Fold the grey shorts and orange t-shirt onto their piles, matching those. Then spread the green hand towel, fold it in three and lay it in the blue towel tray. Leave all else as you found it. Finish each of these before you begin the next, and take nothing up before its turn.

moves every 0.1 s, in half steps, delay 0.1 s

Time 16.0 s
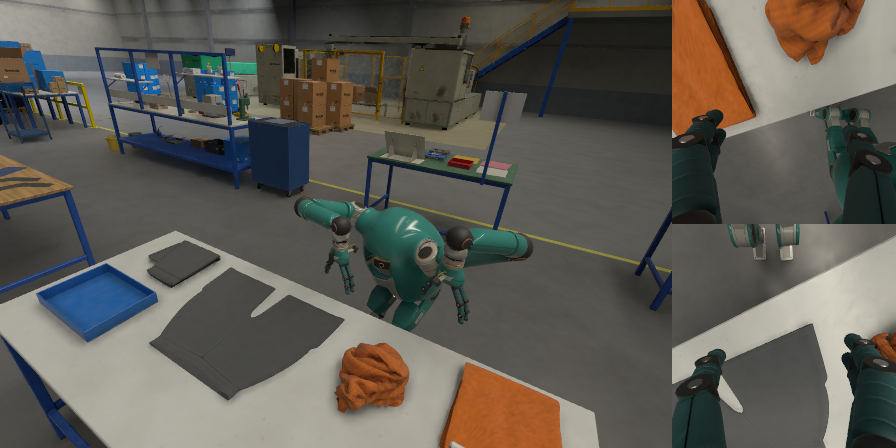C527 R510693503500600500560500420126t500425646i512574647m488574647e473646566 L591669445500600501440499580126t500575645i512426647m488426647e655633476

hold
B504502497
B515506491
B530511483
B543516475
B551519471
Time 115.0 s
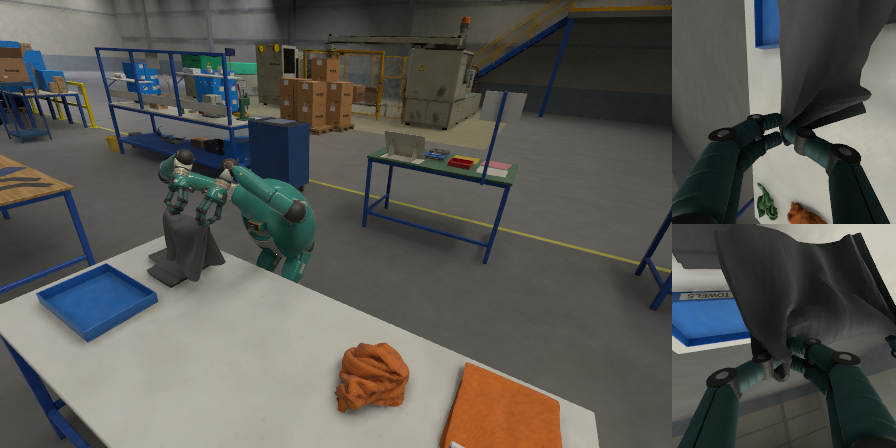C527 R338647551495575434591477467000t500493642i512510645m488510645e295639639 L380647525468579447540562567000t500507642i512490645m488492645e461640548

B479464500
L500500500 B480466499
B481468499
B483470499
B484472500
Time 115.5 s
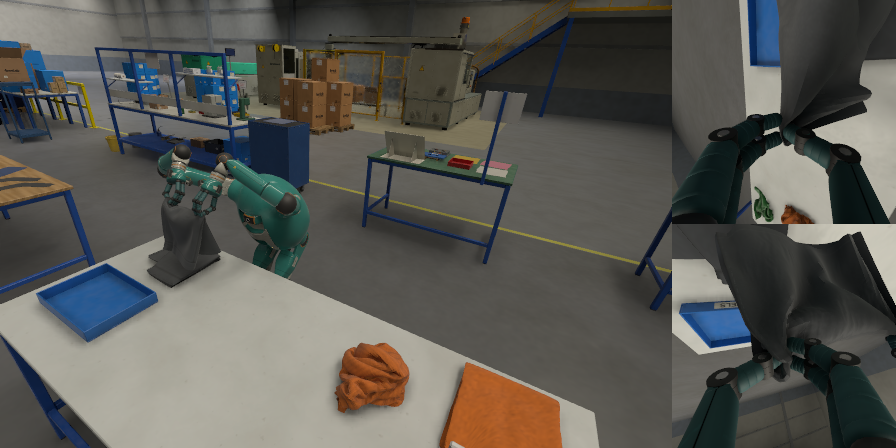C527 R327647570495575434591477467000t500493642i512510645m488510645e284639657 L369647545468578447541562567000t500507642i512490645m488492645e450640566

B486475500
B488479500
B490483499
B492486500
B494490500
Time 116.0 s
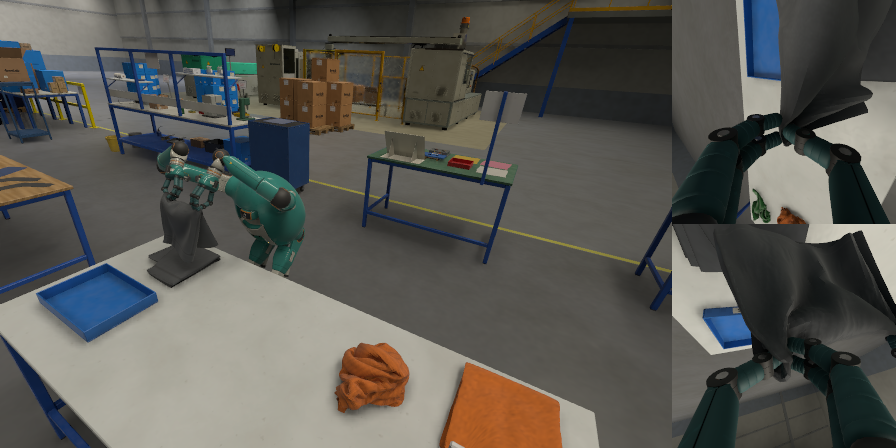C527 R320647582495575434591477467000t500493642i512510645m488510645e278639668 L362647556468579447541562567000t500507642i512490645m488492645e444640577

B496494500
hold
hold
hold
hold
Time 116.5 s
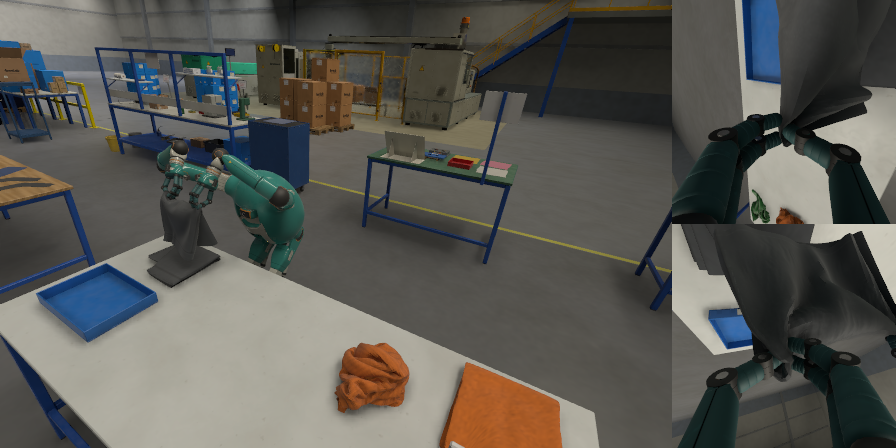C527 R319647584495575434591477467000t500493642i512510645m488510645e277639670 L362647558468579447541562567000t500507642i512490645m488492645e443640578

hold
hold
hold
R500500500
hold
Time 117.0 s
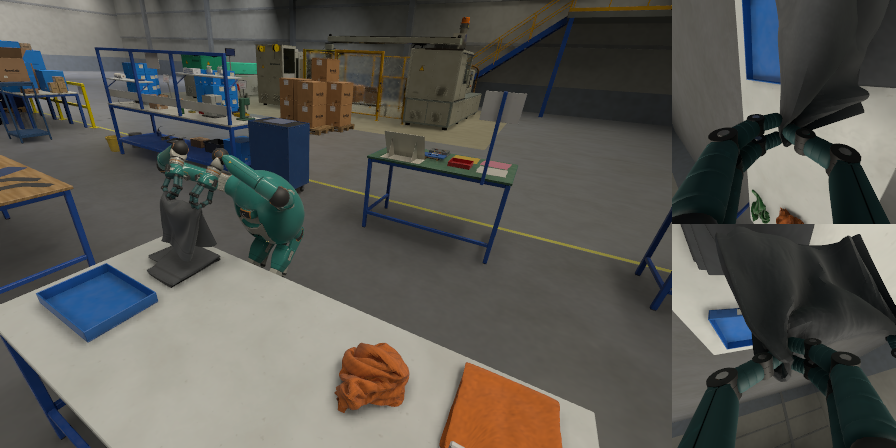C527 R319647584495575434591477467000t500493642i512510645m488510645e277639670 L361647558468579447541562567000t500507642i512490645m488492645e443640578

hold
hold
hold
hold
hold
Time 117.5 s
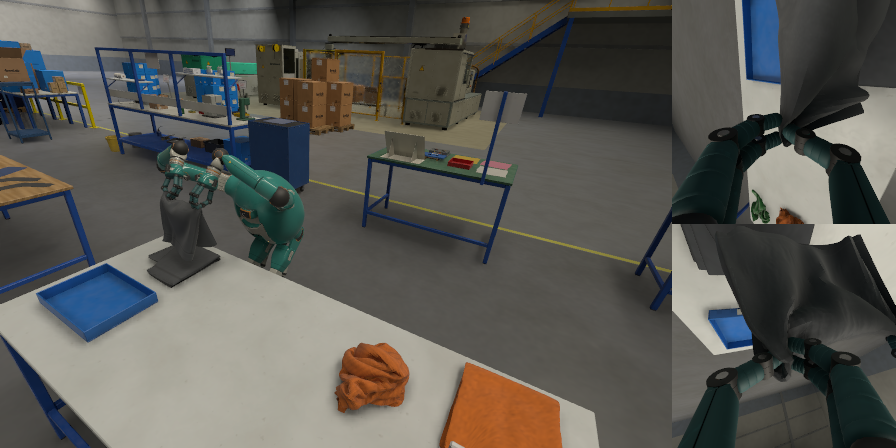C527 R319647584495575434591477467000t500493642i512510645m488510645e277639670 L361647559468579447541562567000t500507642i512490645m488492645e443640579

hold
hold
hold
hold
hold
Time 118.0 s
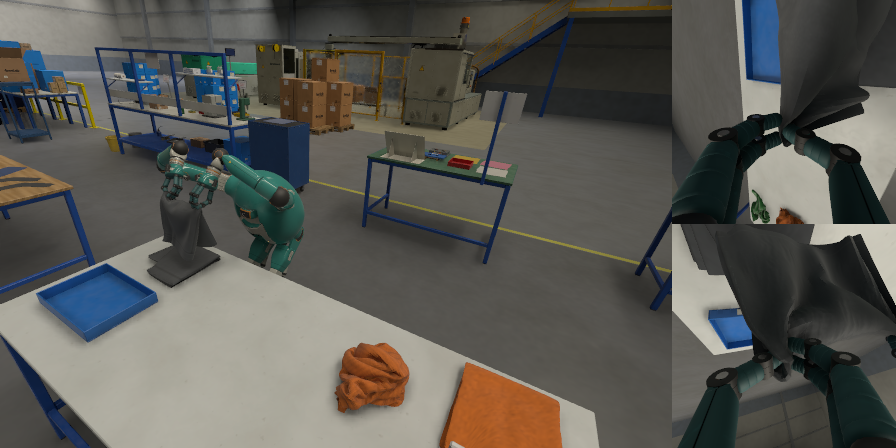C527 R319647584495575434591477467000t500493642i512510645m488510645e277639670 L361647559468579447541562567000t500507642i512490645m488492645e443640579

hold
hold
hold
hold
hold
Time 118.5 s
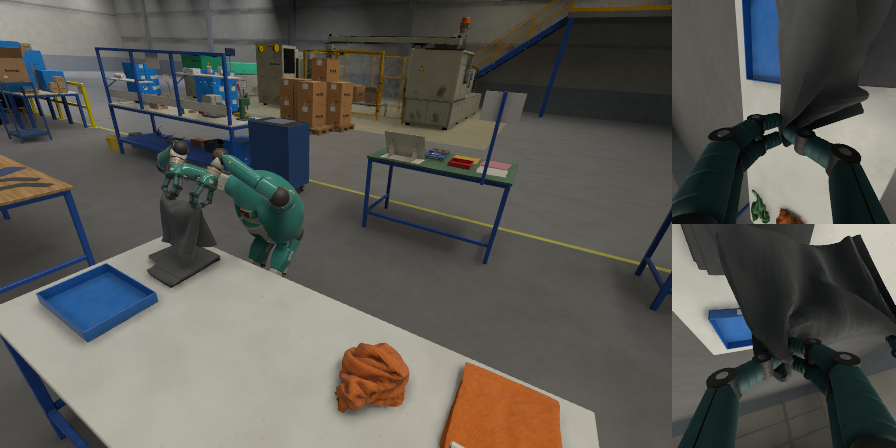C527 R319647584495575434591477467000t500493642i512510645m488510645e277639670 L361647559468579447541562567000t500507642i512490645m488492645e443640579

hold
hold
hold
hold
hold
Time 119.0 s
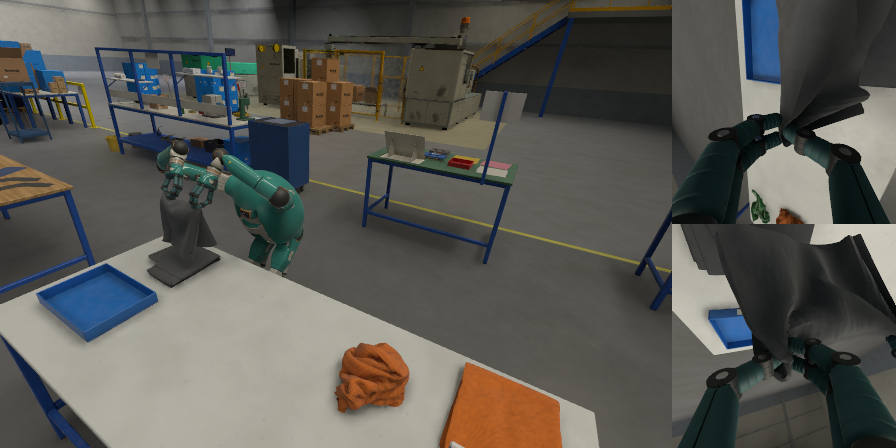C527 R319647584495575434591477467000t500493642i512510645m488510645e277639670 L361647559468579447541562567000t500507642i512490645m488492645e443640579

hold
L500500500
R491498496 L492500495
R483500491498500501500 L483500491498500501500
R473500486 L471500487
R466500483498500501500 L465500484497500502500
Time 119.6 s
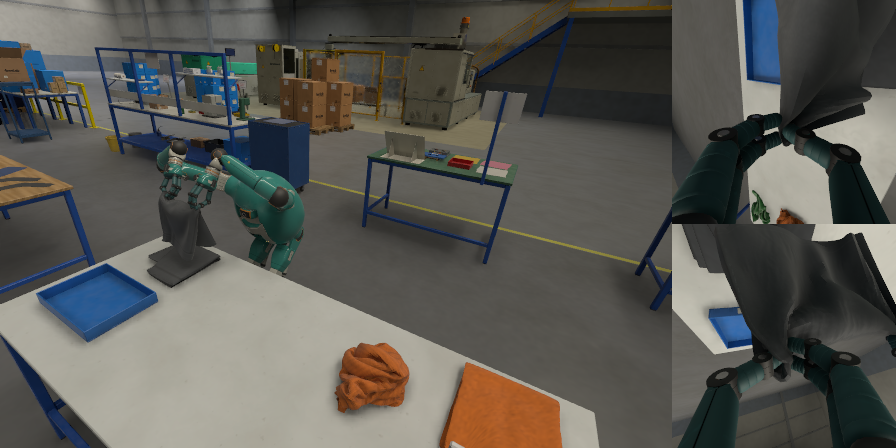C527 R317647583495575434592477467000t500493642i512510645m488510645e277640670 L359647557467578447540562567000t500507642i512490645m488492645e440640578

R460500480498500501500 L462500479
R457498479497500502500 L459502478497498502500
R458498476 L459502478495500503500
R460500475497500502500 L461500477494500501500
R464500475 L464502475
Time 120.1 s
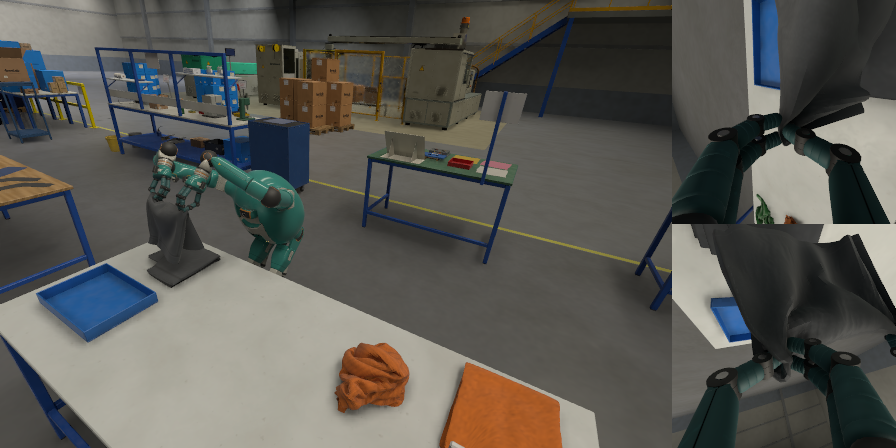C527 R305647576494574433592477467000t500493642i512510645m488510645e275643670 L348647551466576444539565565000t500507642i512490645m488492645e431641578

R464498475497500502500 L464502475497500502500
R467500476 L469502475495500503500
R470500473497500502500 L470502473495498503500
R474500471 L473504474
R475500473497500502500 L476504472497500502500
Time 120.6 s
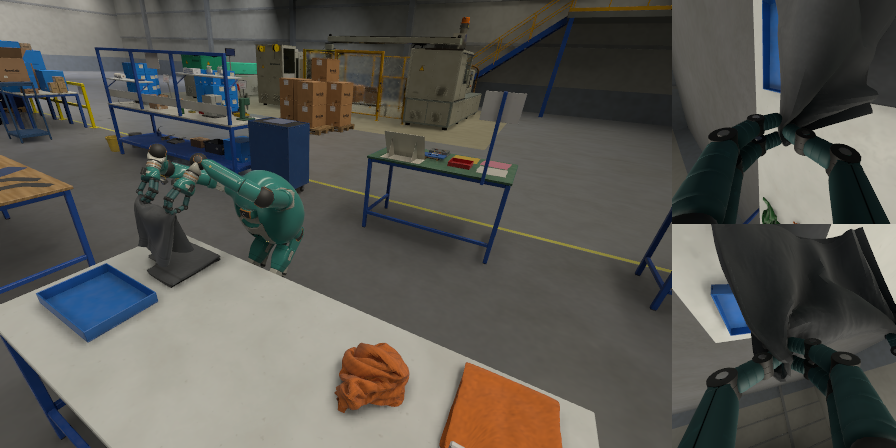C527 R296647569493572431592478468000t500493642i512510645m488510645e276644668 L339648544465574442537568563000t500507642i512490645m488492645e424642579

R478502471e510498489 L480506470495500503500e488502500
R482504469 L482508469495500503500e491502501
R481512467 L482516469495500503500
R480524466 L481526467495500503500
R481534467 L481534467495500503500
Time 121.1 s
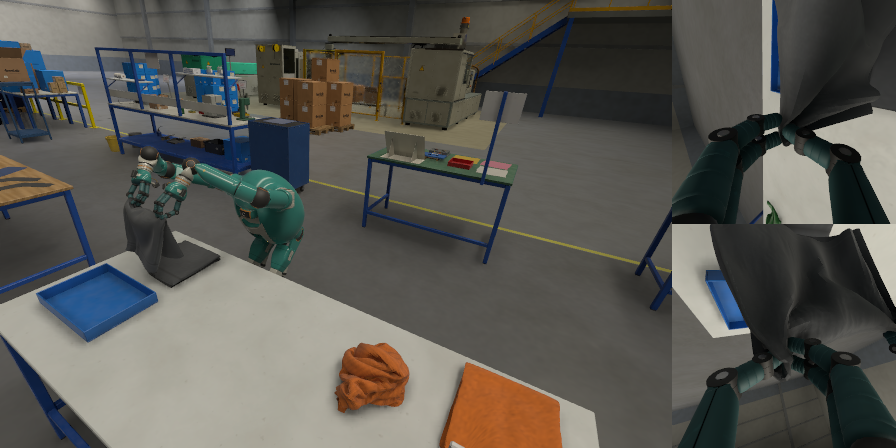C527 R291650561493571430592478468000t500493642i512510645m488510645e279646664 L333651536464571439536571561000t500507642i512490645m488492645e420644579

R484536473 L485536471495500503500
R489538481 L489538481495500503500
R492538486 L492538486495500503500
R493542492 L495542491495500503500
R497544495 L497546495495500503500
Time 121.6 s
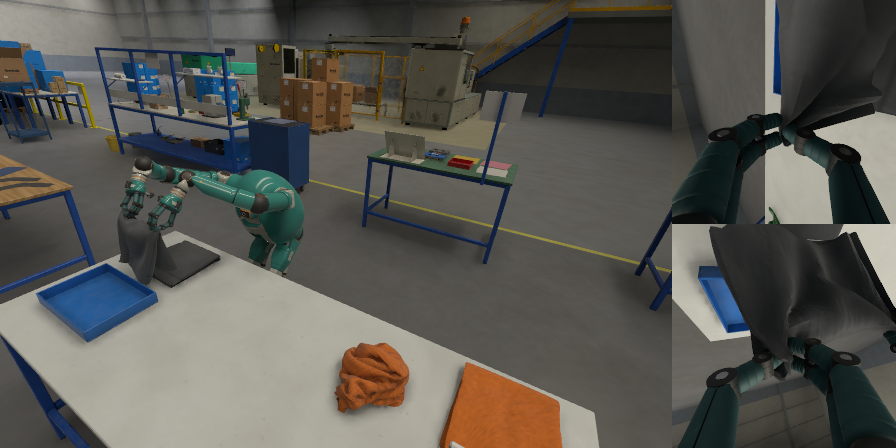C527 R287660555493571430592478468000t500493642i512510645m488510645e278652662 L329661529462567436534574558000t500507642i512490645m488492645e421651576

R499544498 L499544498
R500540500 L500540500497500502500e515514494
R503532510 L505532509e518510494
R511524519e483508519 L511522519
R518518531e480500528 L520518530
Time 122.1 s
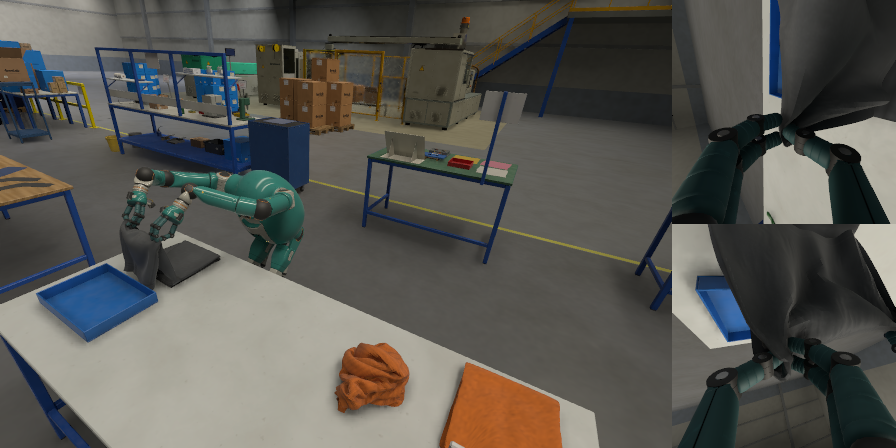C527 R287671555493571430592478468000t500493642i512510645m488510645e274657664 L330672530461564434533576555000t500507642i512490645m488492645e425655574

R525514541 L524516540
R524518544 L525518541500500500500
R524512540 L522512541
R521514536 L523512538
R521514536 L521514536
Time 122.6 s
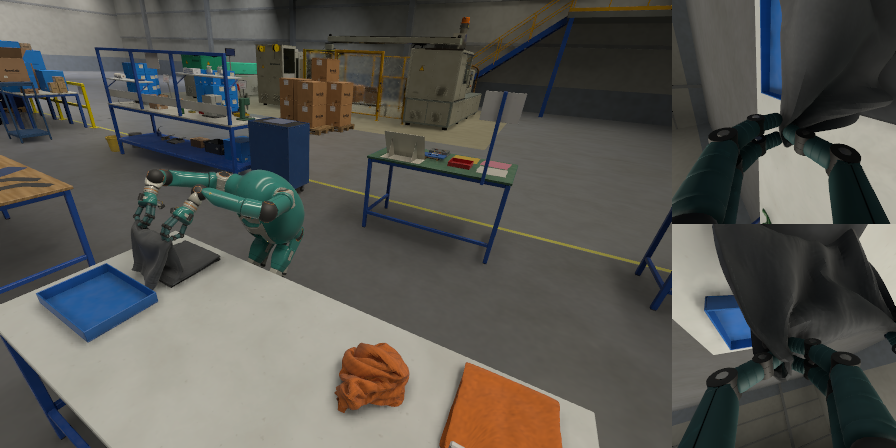C527 R293675566492571430592478468000t500493642i512510645m488510645e269658672 L336677541461564434533577555000t500507642i512490645m488492645e432657573

R521514536 L521514536
R521512536 L521512536
R520510534 L519510533
R518510531 L517510529
R513508525 L514508524
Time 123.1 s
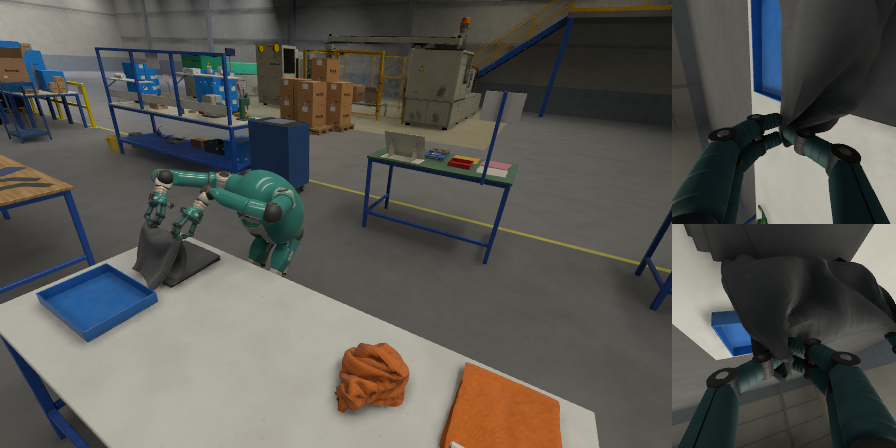C527 R299679575492571430592478468000t500493642i512510645m488510645e266659677 L342680550461564434533577555000t500507642i512490645m488492645e436658573

R509504515 L510504517
R505502509
R502500503 L501500502
hold
hold
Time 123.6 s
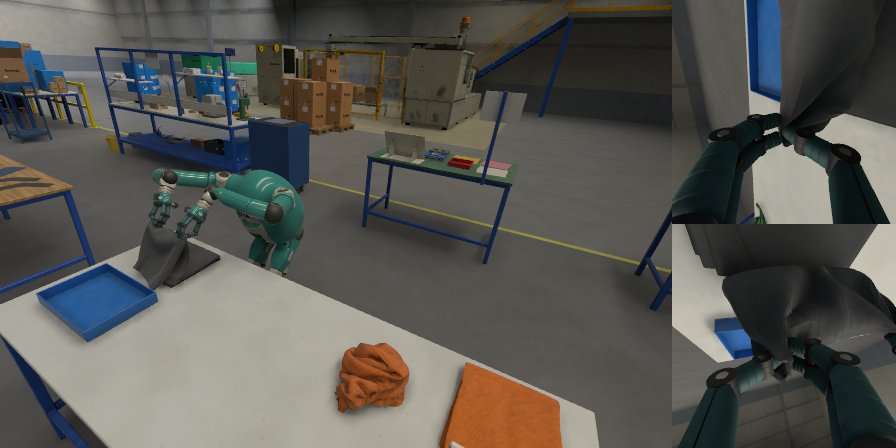C527 R301680578493571430592478468000t500493642i512510645m488510645e265659679 L343681553461564434533577555000t500507642i512490645m488492645e437658573

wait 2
Le499490503
Re501494502 Le506474506
Le511460510
L499498503e508450514
Le506452515
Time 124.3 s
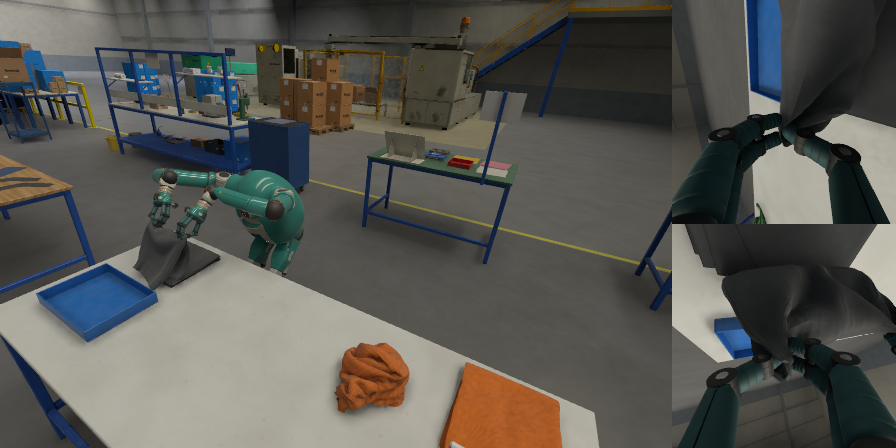C527 R301680578493571430592478468000t500493642i512510645m488510645e265658679 L343681553461564434533577555000t500507642i512490645m488492645e439650575

Le509454515
Le507456516
L498498501e504454519
L499498503e502456520
R502502503 L503502505e503474512
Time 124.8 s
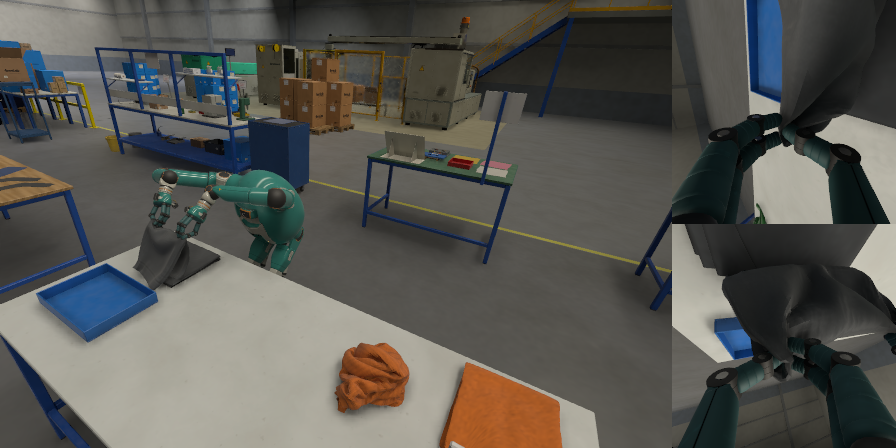C527 R301680578493571430592478468000t500493642i512510645m488510645e265658679 L343681553461564434533577555000t500507642i512490645m488492645e440638579

R505506509 L506506510e505492504
R509510515 L512510516e509500499
R512514521 L516512523e512500500
R514516524 L517516529
R515520526 L517518529
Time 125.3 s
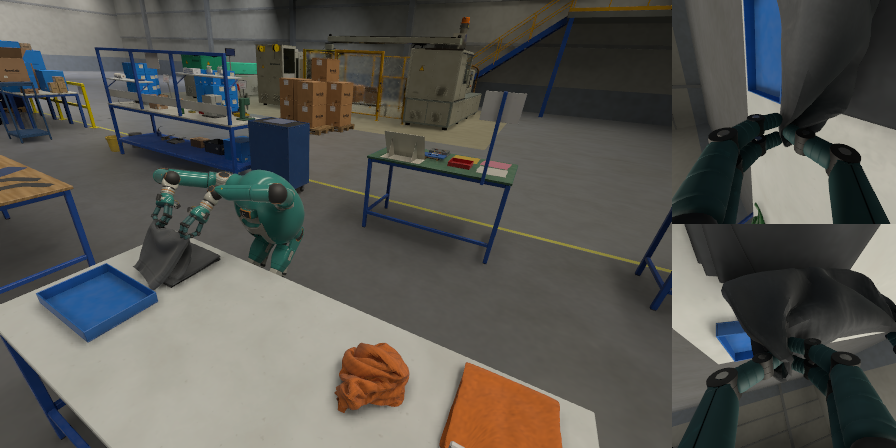C527 R303683582493571430592478468000t500493642i512510645m488510645e264659681 L346684557461564434533576556000t500507642i512490645m488492645e442637580

R516520527 L517520529
R516522527 L517522529
R515522526 L517522529
R515522526 L519524528
R515524526t500522487 L518524526
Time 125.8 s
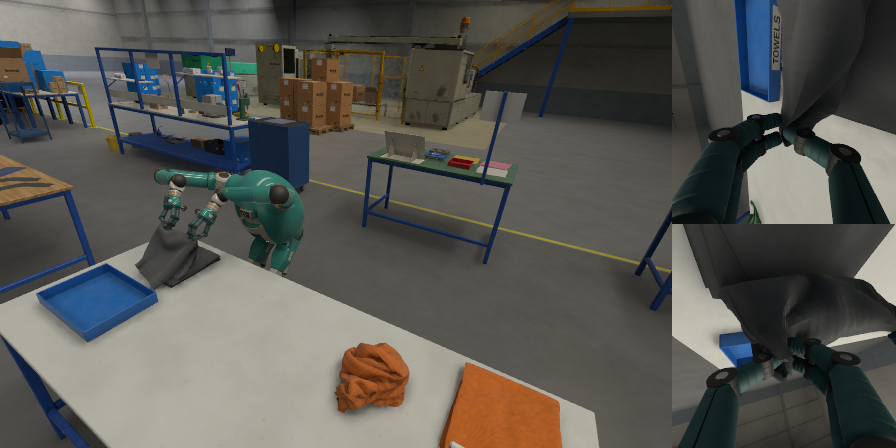C527 R307689589493571430592478468000t500493642i512510645m488510645e262661685 L351689565461564434533577555000t500507642i512490645m488492645e443639579

R515526526 L516524527502502499500e504500500
R515526526 L515526529e500498500
R516528527i500481491 L515526526502500499500
R516530527 L515530526
R515528526 L515530526503500498500
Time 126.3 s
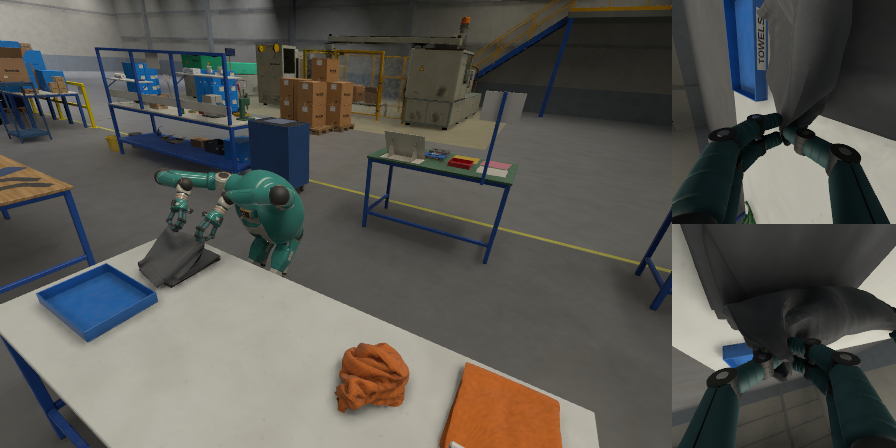C527 R312696596493571430592478468000t500493642i512510645m488510645e261663687 L355697572461565435533576556000t500507642i512490645m488492645e443640579

R514530524m500479489 L514530524
R514530524 L514530524
R514530524 L514530524502498499500
R513530522 L513532522503500498500
R513532522e498508504 L513532522503500498500
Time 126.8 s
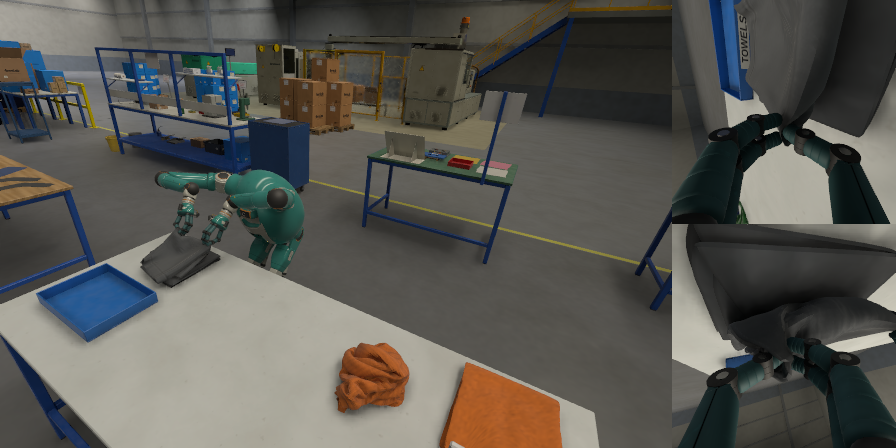C527 R315704602493571430592478468000t500493642i512510645m488510645e260667688 L359705579462567436534574558000t500507642i512490645m488492645e441643577

R513532522 L513532522503500498500e486506499
R512532521 L511534522503500498500e481502500
R511534519 L506534522503500498500e467464515
R508528514502500499500 L500532523503504498500e445404549
R503520510 L501520513502502499500e433368582
